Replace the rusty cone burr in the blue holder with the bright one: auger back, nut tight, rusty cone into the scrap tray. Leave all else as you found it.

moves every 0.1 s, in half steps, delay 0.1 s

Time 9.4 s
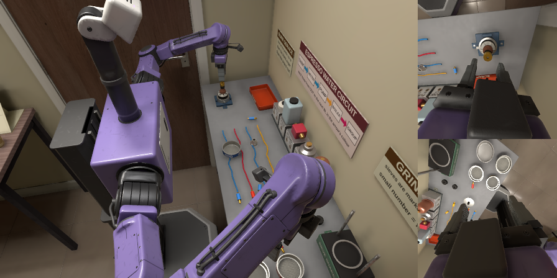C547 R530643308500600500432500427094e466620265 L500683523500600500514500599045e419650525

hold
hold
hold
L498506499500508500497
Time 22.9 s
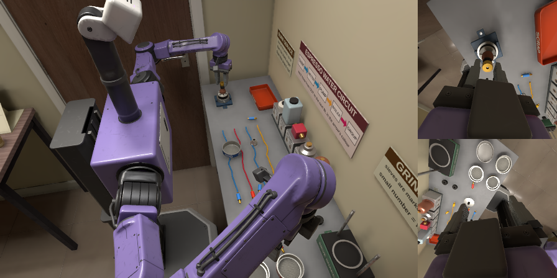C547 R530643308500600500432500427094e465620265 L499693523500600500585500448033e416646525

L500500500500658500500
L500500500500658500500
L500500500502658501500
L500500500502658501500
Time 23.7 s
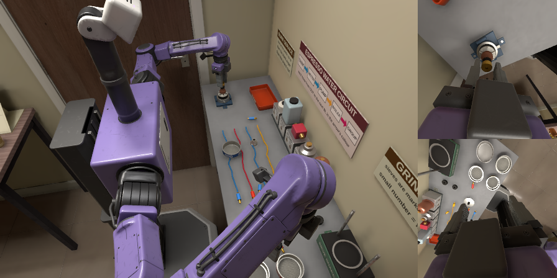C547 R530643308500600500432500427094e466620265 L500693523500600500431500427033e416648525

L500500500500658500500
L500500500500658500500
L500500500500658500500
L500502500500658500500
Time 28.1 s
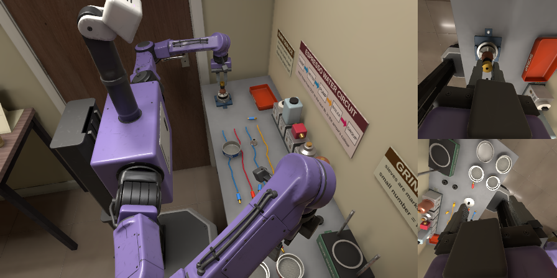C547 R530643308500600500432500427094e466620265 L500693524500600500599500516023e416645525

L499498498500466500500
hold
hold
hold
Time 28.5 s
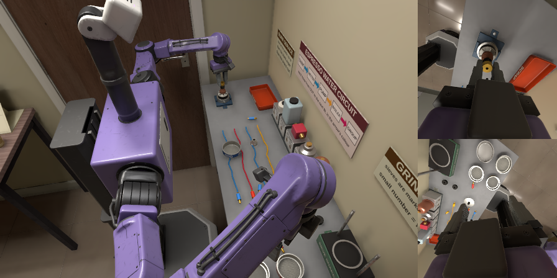C547 R530643308500600500432500427094e466620265 L500693524500600500593500536023e416645525

hold
L499498498500518500510
L499498498500540500509
L498500499500580500500
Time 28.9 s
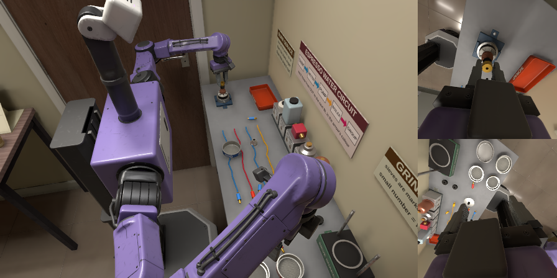C547 R530643308500600500432500427094e466620265 L500693523500600500594500533033e416645525

L500500500500614500500
L499500502500638500500
L500500500500650500500
L500500500500656500500
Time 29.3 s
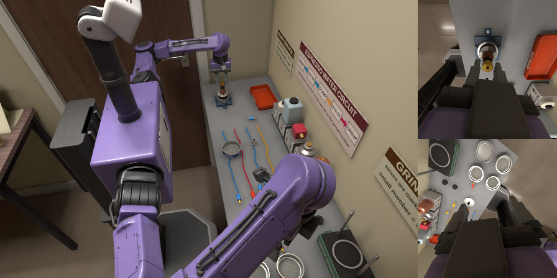C547 R530643308500600500432500427094e465620265 L500693523500600500599500486032e416645525

L500500500500658500500
L500500500500658500500
L500500500500658500500
L500500500500658500500
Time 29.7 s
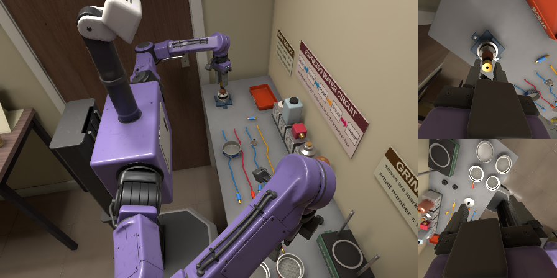C547 R530643308500600500432500427094e465620265 L499693523500600500548500412032e416646525

L500500500500658500500
L500500500500658500500
L500500500500658500500e502516499
L500500500500658500500
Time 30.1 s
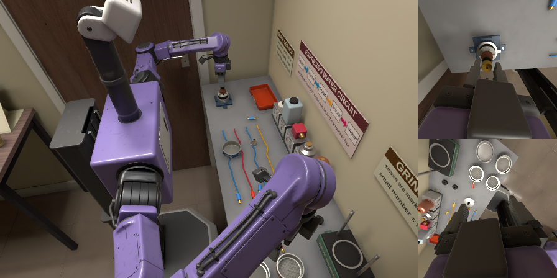C547 R530643308500600500432500427094e465620265 L499693523500600500477500403032e416647525

L500500500500658500500
L500500500500660500500
L500500500501658498500
L500500500501658498500
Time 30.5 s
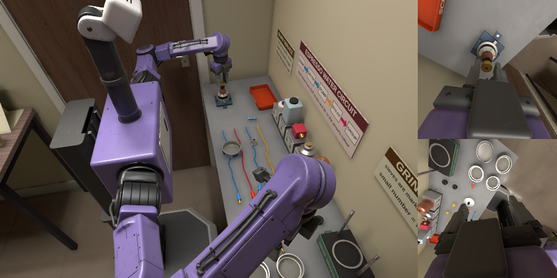C547 R530643308500600500432500427094e466620265 L500693523500600500412500452032e416649525

L500500500500658500500
L500500500500658500500
L500500500500660500500
L500500500500658500500
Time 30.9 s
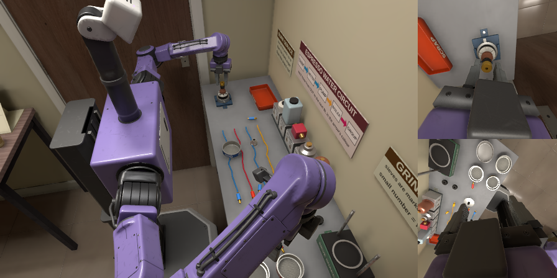C547 R530643308500600500432500427094e466620265 L500693523500600500410500543032e417651525

L500498500500658500500
L500500500500658500500
L500500500500658500500
L500500500500658500500
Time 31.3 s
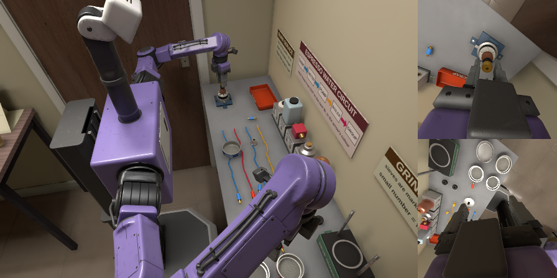C547 R530643308500600500432500427094e466620265 L500693523500600500461500592032e417651525

L500500500501652498500
L500500500500618500500
L500500500500578500484
L500500500500536500500
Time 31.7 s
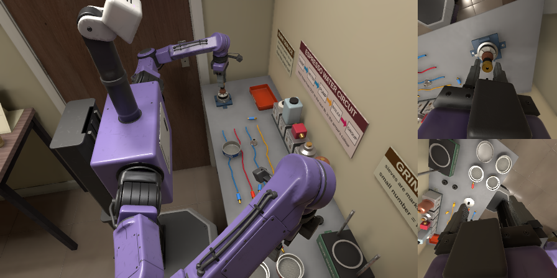C547 R530643308500600500432500427094e466620265 L500693523500600500544500590030e417653524

L501500498500502500500
L501500498500452500500
L501498498498406499500
L501498498498368499500
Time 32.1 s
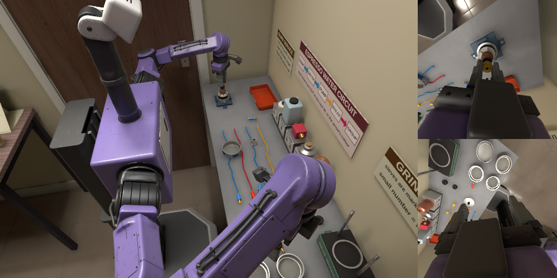C547 R530643308500600500432500427094e466620265 L500693524500600500542500591023e417653525

L501498498500352500500
L501498498500344500500
L501498498500342500500
L500498500500342500500
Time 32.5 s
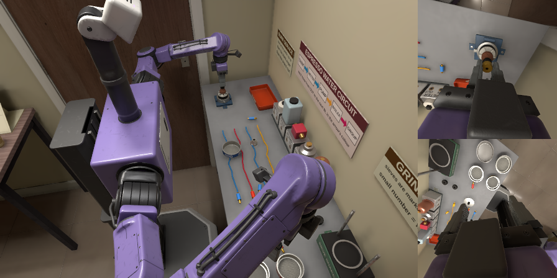C547 R530643308500600500432500427094e466620265 L500693523500600500478500597023e417651525

L500498500500342500500
L500498500500342500500
L500498500500342500500
L500498500500342500500
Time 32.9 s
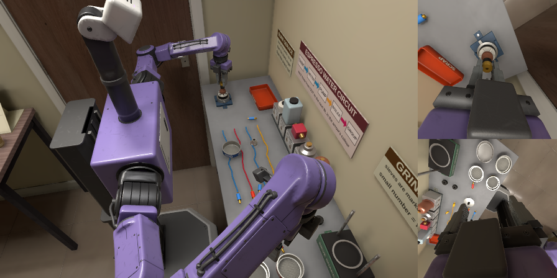C547 R530643308500600500432500427094e465620265 L500693523500600500408500539023e416649525

L500498500500342500500
L498498499500342500500
L498498499500342500500
L498498499500342500500
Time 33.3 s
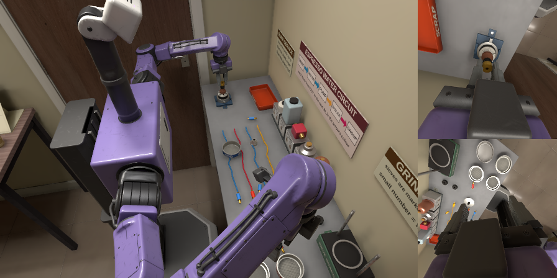C547 R530643308500600500432500427094e465620265 L500693523500600500405500468023e416648525

L498498499500342500500
L498498499500340500500
L498496499500340500500
L498496499500340500500
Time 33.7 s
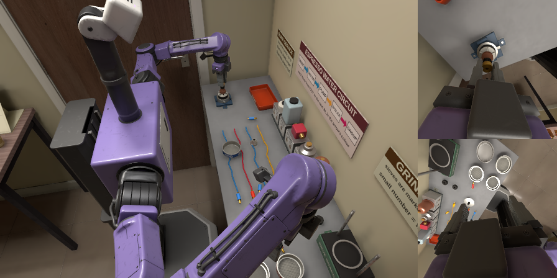C547 R530643308500600500432500427094e465620265 L500693523500600500470500404023e416647525

L498496499500342500500
L496494499500342500500
L496494499500342500500
L497492497500342500500
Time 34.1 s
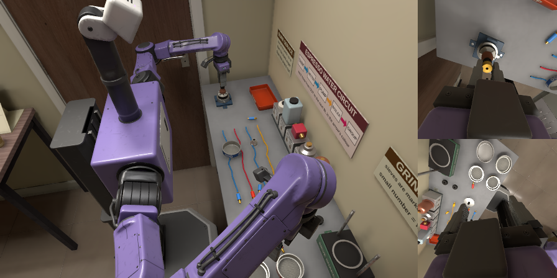C547 R530643308500600500432500427094e466620265 L500693524500600500551500414023e416646525

L497492497500342500500
L497490497500342500500
L499490498500346500500
L499490498500368500500
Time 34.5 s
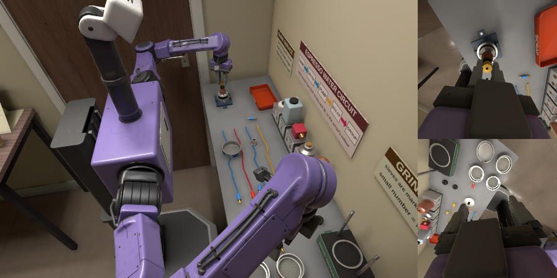C547 R530643308500600500432500427094e465620265 L500693524500600500596500471023e416645525

L499490498500398500500
L499490498500436500500
hold
hold
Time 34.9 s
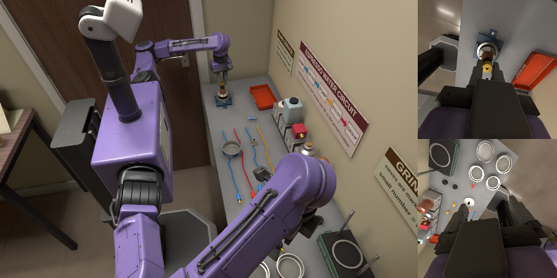C547 R530643308500600500432500427094e466620265 L500693524500600500594500533023e416644525

hold
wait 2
L499498498
hold
hold
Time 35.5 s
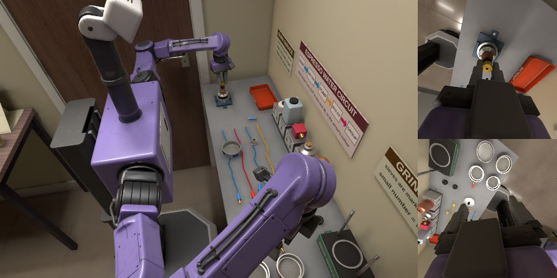C547 R530643308500600500432500427094e466620265 L500693524500600500593500536023e416644525

hold
hold
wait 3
L501498498500502500510
L499494498500518500500
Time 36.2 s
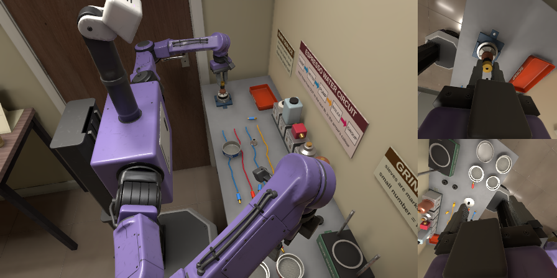C547 R530643308500600500432500427094e466620265 L500693524500600500593500536023e416644525

L499492498500540500500
L498492499500578500500
L500496500500612500500
L500500500500638500500
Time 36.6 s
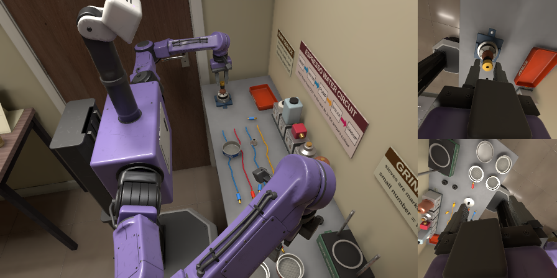C547 R530643308500600500432500427094e465620265 L500692523500600500600500505033e416645525

L500500500500650500500
L500500500500656500500
L500500500499658502500
L500502500499658502500
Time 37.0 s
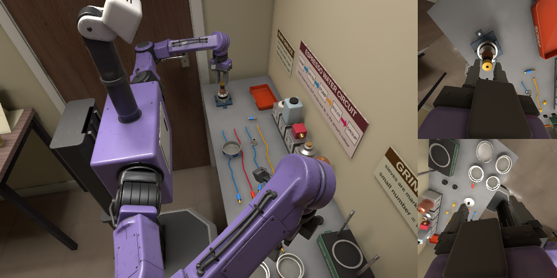C547 R530643308500600500432500427094e465620265 L500692523500600500573500431033e416645525

L500502500500658500500
L500502500500658500500
L500500500500658500500
L500500500500658500500
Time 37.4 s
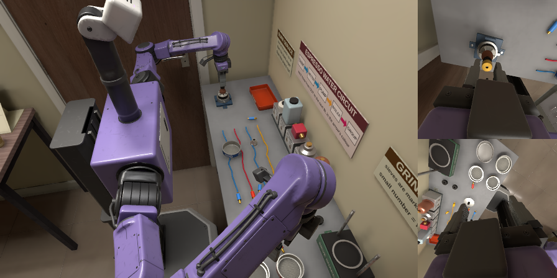C547 R530643308500600500432500427094e466620265 L500692523500600500508500400033e416646525

L500500500500658500500
L500500500500658500500
L498502499500658500500
L500500500501658498500
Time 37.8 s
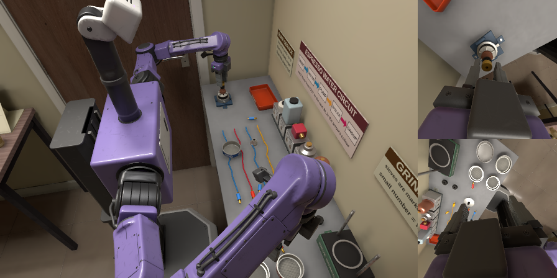C547 R530643308500600500432500427094e466620265 L500692523500600500424500435033e416647525

L500502500500660500500
L500500500501660498500
L500502500500658500500
L500500500500658500500
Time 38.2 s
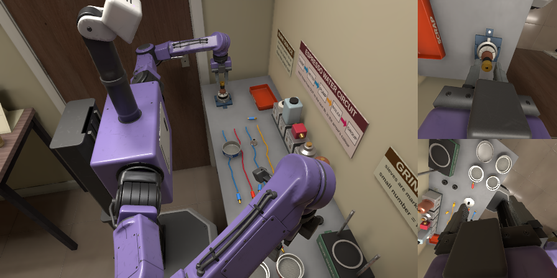C547 R530643308500600500432500427094e466620265 L500693523500600500400500503033e416648525

L500500500500658500500
L500500500501658498500
L500502500501658498500
L500502500500658500500
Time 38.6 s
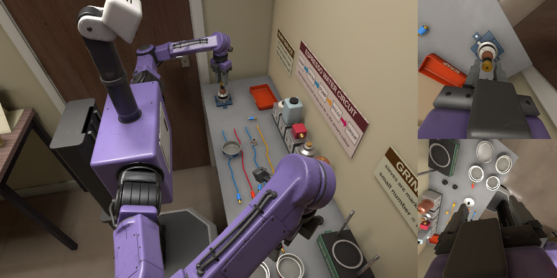C547 R530643308500600500432500427094e466620265 L500693523500600500443500582033e416650525

L500500500500658500500
L500500500500658500500
L500500500500652500500
L498500499500618500500
